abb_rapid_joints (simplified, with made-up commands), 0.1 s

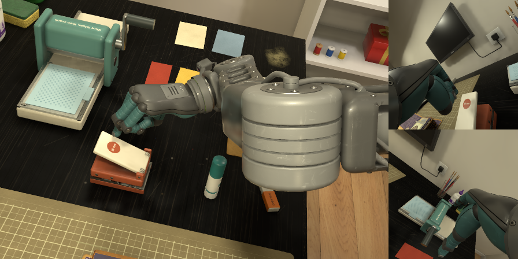R joints 78 35 -63 99 -128 88 -128, 613 -121 1042, 1 1 -100, 100 5 1, 96, tips 15 -12 123, 21 106 124, 4 106 125, -13 107 122. L joints 88 25 -121 108 -164 107 -52, 567 155 865, 52 33 -79, -67 -42 -61, 0, tips 21 -44 80, 17 -48 124, 6 -43 75, -10 -40 66. Torso joints 368. Camera 437 727 1469, 1 -72 -70, -98 -16 15
T_ROB_R: MoveAbsJ [77.8,35.3,-63.3,99.0,-127.8,88.3,-127.9], v10, fine, tool0;
T_ROB_R: g_MoveTo 96.0;
T_ROB_R: Set_thumb [14.9,-12.0,123.1];
T_ROB_R: Set_index [21.1,105.6,124.2];
T_ROB_R: Set_middle [3.9,106.3,125.3];
T_ROB_R: Set_ring [-12.6,106.7,121.6];
T_ROB_L: MoveAbsJ [88.0,24.7,-121.3,108.3,-164.2,106.7,-52.0], v10, fine, tool0;
T_ROB_L: g_MoveTo 0.0;
T_ROB_L: Set_thumb [21.0,-43.9,80.3];
T_ROB_L: Set_index [17.2,-47.7,124.5];
T_ROB_L: Set_middle [5.8,-43.2,74.8];
T_ROB_L: Set_ring [-10.1,-40.2,66.3];
Set_torso [368.1];

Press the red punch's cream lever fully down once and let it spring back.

T_ROB_L: MoveAbsJ [88.0,24.7,-121.4,108.3,-164.3,106.7,-51.9], v10, fine, tool0;
T_ROB_L: Set_thumb [21.8,-44.6,80.4];
T_ROB_L: Set_index [16.8,-47.5,124.5];
T_ROB_L: Set_middle [5.8,-43.2,74.7];
T_ROB_L: Set_ring [-10.1,-40.2,66.2];
